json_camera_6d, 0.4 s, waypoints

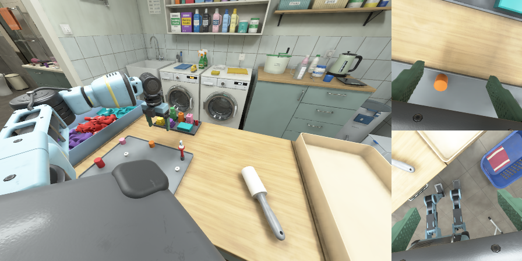R 328 129 46, 0 79 62, 68 45 -58, 110. L -180 -22 643, 0 78 62, 94 21 -27, 89. Base. Head 47 38. Camera 473, 0 -79 -62
{"right": {"position": [0.328, 0.129, 0.046], "rotation": [0.734, -0.419, 0.535, 0.680, 0.453, -0.577], "gripper": 0.110}, "left": {"position": [-0.180, -0.022, 0.643], "rotation": [0.346, -0.584, 0.734, 0.938, 0.214, -0.272], "gripper": 0.089}, "base": [0.000, 0.000, 0.000], "head": [0.824, 0.665]}

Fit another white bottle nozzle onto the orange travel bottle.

{"right": {"position": [0.328, 0.129, 0.046], "rotation": [0.734, -0.419, 0.535, 0.680, 0.452, -0.578], "gripper": 0.110}, "left": {"position": [-0.302, 0.061, 0.586], "rotation": [0.346, -0.578, 0.739, 0.938, 0.212, -0.274], "gripper": 0.089}, "base": [0.000, 0.000, 0.000], "head": [0.824, 0.665]}
